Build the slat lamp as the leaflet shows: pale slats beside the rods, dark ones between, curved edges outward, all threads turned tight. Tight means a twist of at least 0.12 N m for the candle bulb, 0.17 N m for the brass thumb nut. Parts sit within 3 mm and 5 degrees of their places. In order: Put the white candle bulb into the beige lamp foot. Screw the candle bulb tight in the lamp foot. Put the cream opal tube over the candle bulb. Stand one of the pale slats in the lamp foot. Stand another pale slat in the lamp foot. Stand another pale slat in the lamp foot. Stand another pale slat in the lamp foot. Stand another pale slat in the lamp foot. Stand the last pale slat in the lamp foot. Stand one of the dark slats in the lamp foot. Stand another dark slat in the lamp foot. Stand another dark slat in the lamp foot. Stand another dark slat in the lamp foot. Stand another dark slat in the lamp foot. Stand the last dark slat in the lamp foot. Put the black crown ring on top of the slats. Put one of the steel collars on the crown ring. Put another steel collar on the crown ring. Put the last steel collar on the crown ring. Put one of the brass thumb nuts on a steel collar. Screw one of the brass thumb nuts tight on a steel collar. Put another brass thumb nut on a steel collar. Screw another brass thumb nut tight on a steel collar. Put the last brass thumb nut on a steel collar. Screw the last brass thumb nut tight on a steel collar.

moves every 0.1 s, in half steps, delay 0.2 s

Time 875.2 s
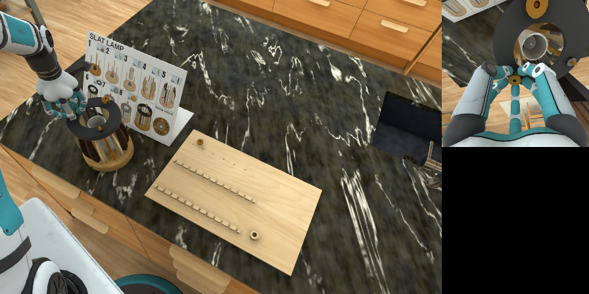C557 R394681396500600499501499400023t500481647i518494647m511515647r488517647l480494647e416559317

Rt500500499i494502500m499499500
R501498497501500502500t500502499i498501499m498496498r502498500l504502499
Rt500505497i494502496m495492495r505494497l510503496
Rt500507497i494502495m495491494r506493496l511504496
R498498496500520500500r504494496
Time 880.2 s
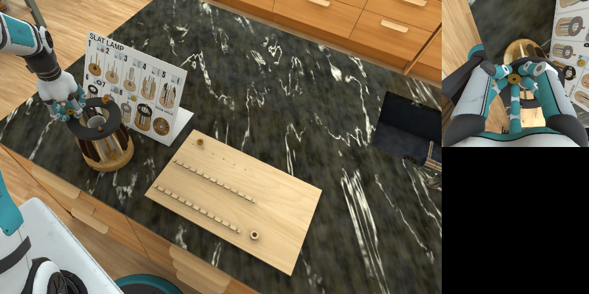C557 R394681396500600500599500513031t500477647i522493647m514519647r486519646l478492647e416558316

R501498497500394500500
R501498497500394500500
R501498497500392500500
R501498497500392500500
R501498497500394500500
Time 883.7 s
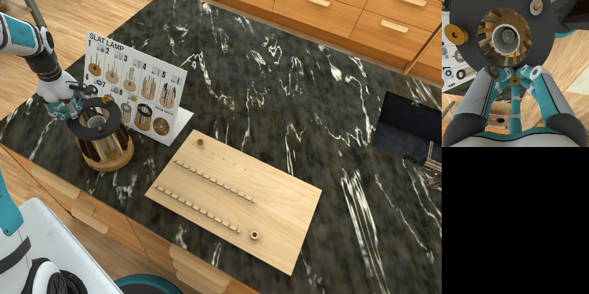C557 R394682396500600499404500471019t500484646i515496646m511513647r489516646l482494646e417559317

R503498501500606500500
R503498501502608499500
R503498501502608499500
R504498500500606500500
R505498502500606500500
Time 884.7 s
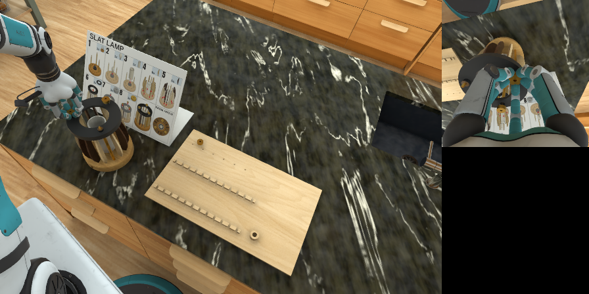C557 R393682396500600500512500599019t500483646i515495647m511513647r489515646l483493647e416559316

R507498496502608499500
R507498496500606500500
R507498496500606500500
R507498496499608498500
R504498496499608498500
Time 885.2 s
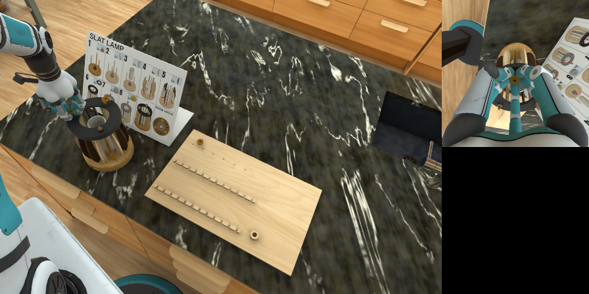C557 R393682397500600500594500534019t500482647i515495647m510512647r489514646l483492647e417559317

R504498496500606500500
R504498496500606500500
R504498494500606500500t500505498i493502497m495496497r502495498l507504497
R504498494499608498500t500501500i499500500m499499500r501499500l501501500
R502498495499594498500t500499500i501500500m501500500r500501500l500500499
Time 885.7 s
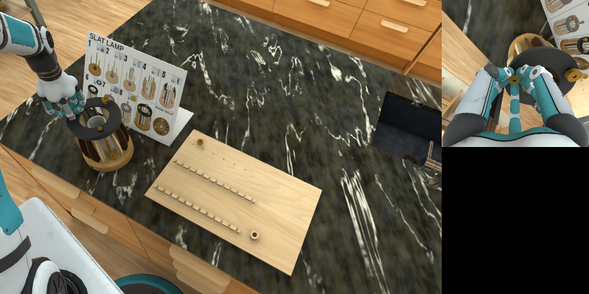C557 R393682397500600500580500440019t500482647i515495647m510513647r488514646l482491647e417559317

R502498495500554500500i501500500m501501500l500500499
Rt500499499i501500499l500500499
Ri501500500m500502500r499501500l499500500
R501498497t500496500i504499500m502504500r497503500l497499500
Rt500496500i504499500l496499500
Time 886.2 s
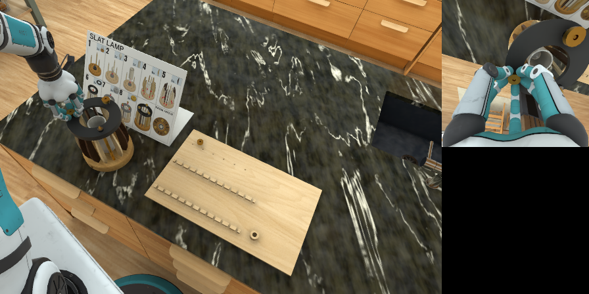C557 R394682396500600500547500412023t500480647i517494647m511514647r488516647l480491647e417559317

Rr498502500
R501498497502488499500t500499500i503499500m502502500r500501500l499501500
R501498497502448499500t500501500m501502500r501500500l501502500
R498498496500410500500
R500498496500396500500i501500500
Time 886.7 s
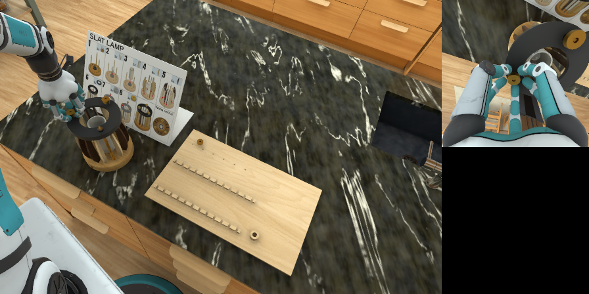C557 R394682396500600500554500416030t500476647i521493647m513517647r486518647l477490647e417559317

R501498497500394500500
R501496497500392500500l500501500
R501498497500392500500
R500498496500394500500
R500498496500394500500
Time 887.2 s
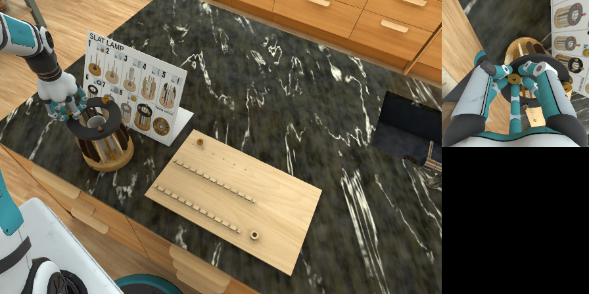C557 R394682396500600500600500507030t500477647i522493647m514519647r486518647l478492647e416559317

R501498497500394500500
R501498497500394500500
R501498497500394500500
R501498497500392500500
R501498497500392500500
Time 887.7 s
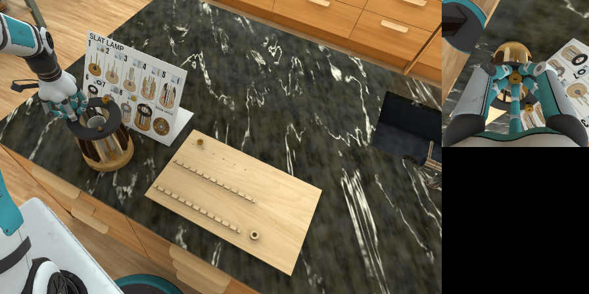C557 R394682396500600500549500587030t500477647i522493647m514519647r486518647l478493647e417559317

R501496497500394500500
R500496496500394500500
R500498496500394500500
R501498497500394500500
R501498497500392500500
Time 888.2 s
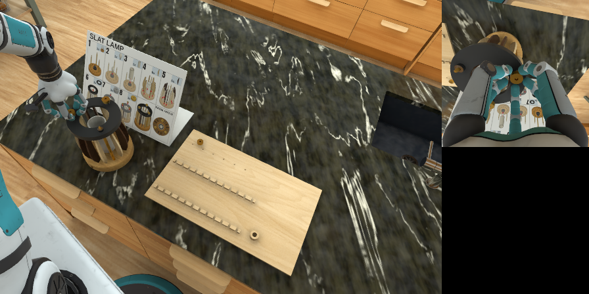C557 R394682396500600500462500592030t500477647i522493647m514519647r486518647l478493647e417558316

R501498497500392500500
R501498497500394500500
R501498497500394500500
R500498496500394500500
R500498496500394500500
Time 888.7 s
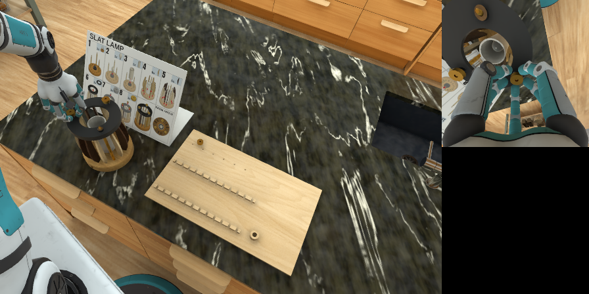C557 R394682396499600500400499508030t500477647i522493647m514519647r486518647l478493647e417559317

R501498497502392499500
R501498497502392499500
R498496496500394500500
R498496496500394500500t500502500i498501500m498498500r501499500l503501500
R501498497500394500500t500506500i495502500m496496500r503496500l506502500
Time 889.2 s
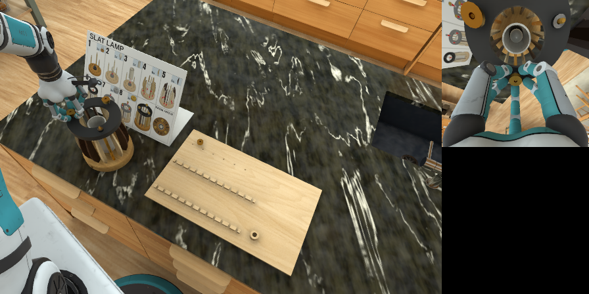C557 R394682396500600500439500421030t500477647i522493647m514519647r486518647l478493647e417559317

R501498497500396500500i495502500m496495500
R501498497500428500500t500506500i494502500m496495500r503496500l506502499
R502498495500470500500t500506499i494502499m496495499r501500499l501501498
Rt500501499i494502499m499499499
Rt500504497i495502497m496494496r505495497l508504496
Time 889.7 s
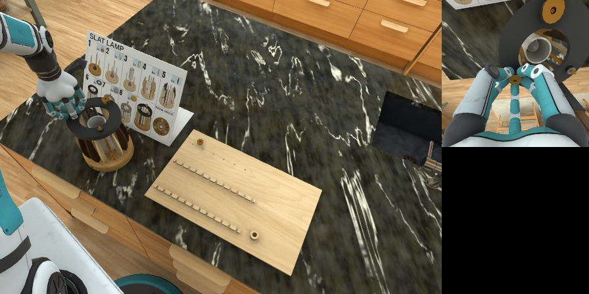C557 R393681396500600500506500400021t500483648i517495648m510515648r487516648l482493648e416559317

R500500496500504500500t500508496i491503495m494491494r509490495l514506494
R500498496500536500500t500511494i488504492m492487492r511487492l518507491
R503498496500578500500
R503498496500602500500i487505492m490489492r509488492
R503498496500608500500i488506493r508488493l515505492
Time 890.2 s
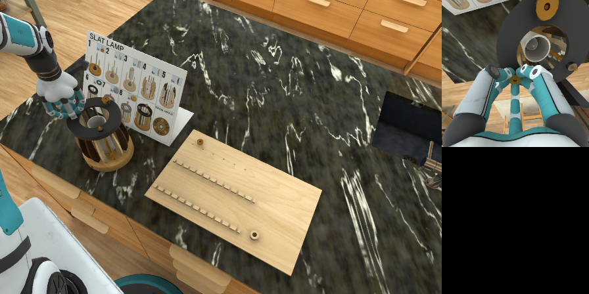C557 R393682396500600500479500402019t500484646i515494647m511513647r489515647l483494647e416559317

R503498496500608500500t500509495
R501498497502608499500
R501498497502608499500
R501498497500608500500
R502498499500606500500
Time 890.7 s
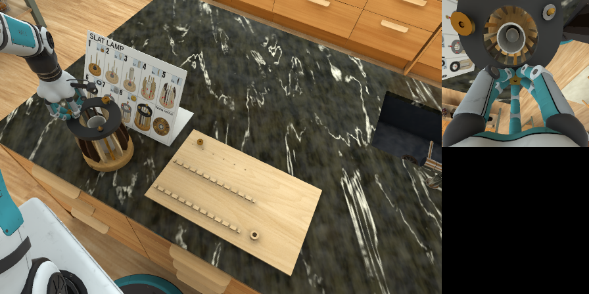C557 R394682396500600500406500465019t500485646i515495647m510514647r488515647l483494647e417559317

R502498499500606500500r508487492l515505492
R502498499500608500500
R502498499500608500500
R503498501500606500500
R503498501502606499500i487506492m488489492r507486492l515504492
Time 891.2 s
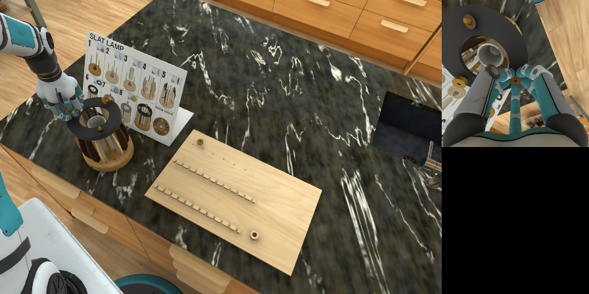C557 R393682396499600500420500560019t500485646i516495647m511514647r489515647l483494647e417559317

R503498501502608499500
R504498500500608500500
R504498500500606500500
R504498500500606500500
R504498500500608500500
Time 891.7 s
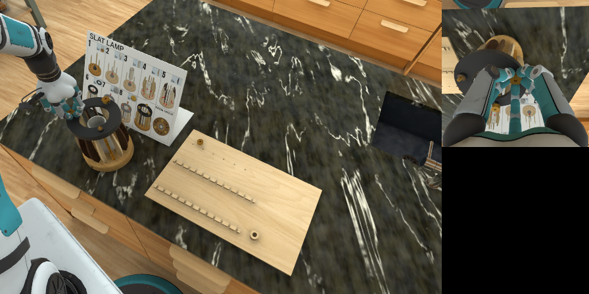C557 R393682396500600500507500600019t500484646i516494647m511513647r489515647l484493647e416559317

R506498499500608500500i487508492r506487493
R506498499502608499500
R505498497502608499500m486492492r504487493
R505498497500608500500
R506498499500608500500m484493492r502486493l515502492
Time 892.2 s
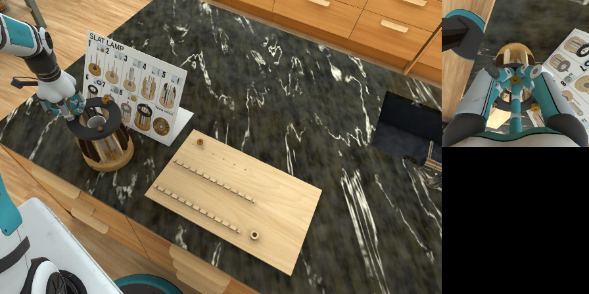C557 R393682396500600500587500549018t500483647i516493647m513511647r491515646l484494647e416558316

R506498499500608500500i488510491m483494492l515500492
R505498497500608500500
R504498496499608498500t501511495i490511493m482497493r500485494l516497493
R504498494499594498500t501511495i492512494r499484493l518494492
R500498496501468502500
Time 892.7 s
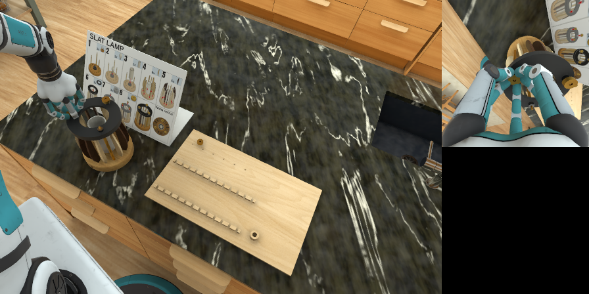C557 R393682397500600500589500454018t500482647i513491645m512509646r494516646l481498647e416559317

Rt501512494i492515494m486497494r497484494
hold
R500498496
Rm492493495r501486494l519497491
Rt500507497i494505497m496495497r502492497l511500495
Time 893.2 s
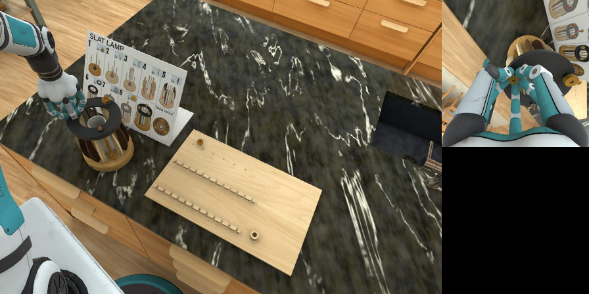C557 R394682397499600500594501467018t500482647i514494646m506514646r490515646l481494648e417559317

Rt500501499i499501499m499499499r500498499l502500499
Rt500499500i501500500m500500499r500500499l499500500
Rm500501500r499500500
Rt500499500i501501500m500501500r499500500l500499500
Ri501500500m500501500r498500500l499499500
Rt500496499i504499499m502504499r496503499l496498499
Rt500495499i506500500m505505500r495504500l497499499
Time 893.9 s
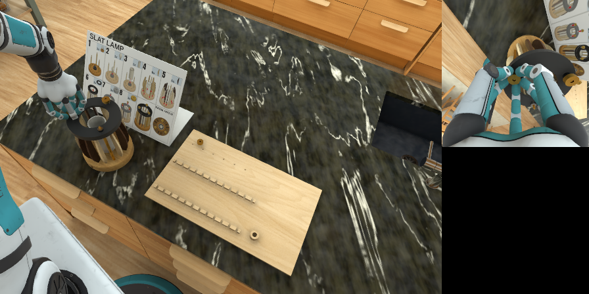C557 R393682397499600500594501467022t500480648i516493647m507516647r490516647l479494648e417559317

Rt500496499i507500500m505504500r497504500l498499499
Rt500499500i504500501m504501501r499501501l500500499
Rt500501500i501500500
Rm501499500l501500500
hold
hold
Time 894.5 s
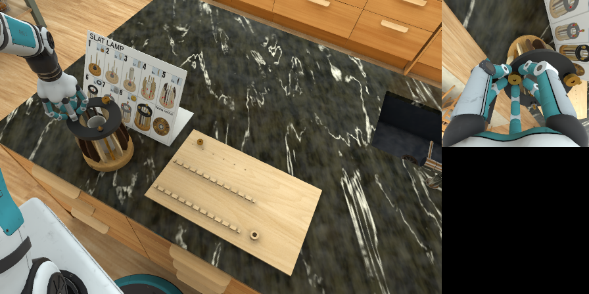C557 R393682396499600500594501467031t500477647i522492646m513519647r486519647l477493647e417559317

R508466498500498500500m501500500
R522440500500494500500
R564450506502480499500i501500500
R604482511500466500500
R623498514500456500500
R624502516500450500500
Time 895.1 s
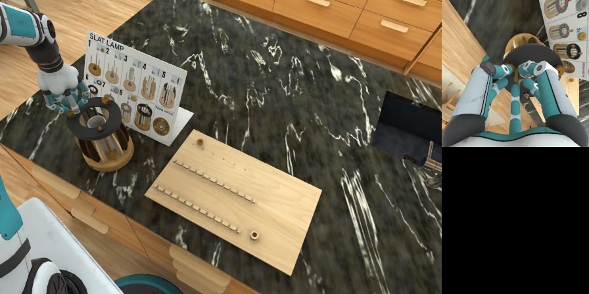C557 R403673398500600501597500477031t500477647i522492646m514519647r486519647l478493647e423555314

R623502514499444498500
R623502512501440497500
R623502512502438499500
R623500514500436500500
R623500514499436498500
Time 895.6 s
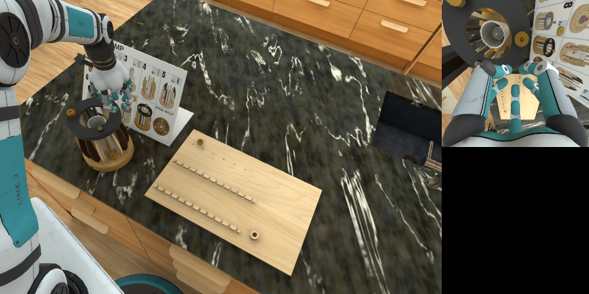C557 R436674402499600500596500527031t500477647i523492646m514519647r486519647l478493647e436556316

R621502513501438497500
R621502513502442499500
R623504512502448499500
R621512513501454497500
R614526512501462497500
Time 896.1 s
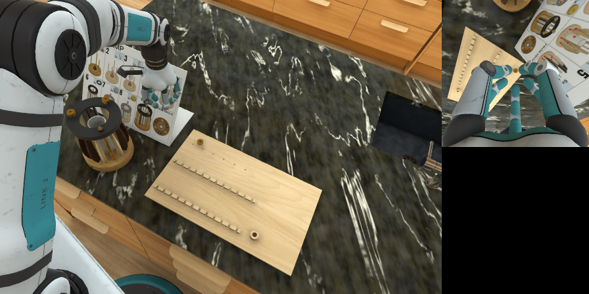C557 R466675406499600500571500571031t500477647i523492646m514519647r486519647l478493647e448561320

R587560508500478500500
R556592505500492500500
R525614501
R508620498
R498620496
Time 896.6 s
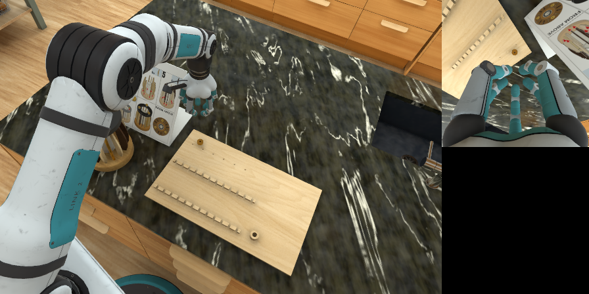C557 R493691410499600500548501588031t500477647i523492646m514519647r486519647l478493647e462578329

R498616496
R498600496
R498578496
R498542496
hold
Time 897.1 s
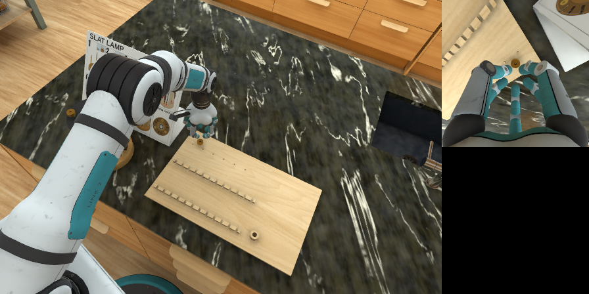C557 R493722409500600500549501587031t500477647i523492646m514519647r486519647l478493647e465596336

hold
hold
hold
hold
hold
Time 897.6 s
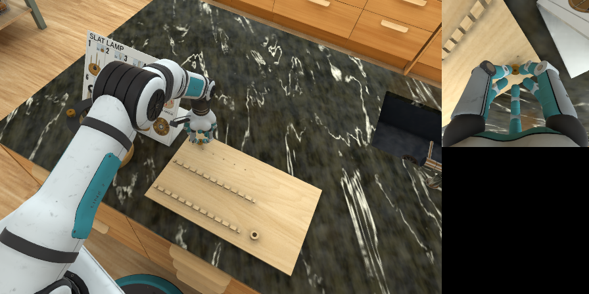C557 R493725409500600500549500587031t500477647i523492646m514519647r486519647l478493647e465597336

R498508496500498500500
R498520496
R498526496
R501522497
R500520496
R500516496
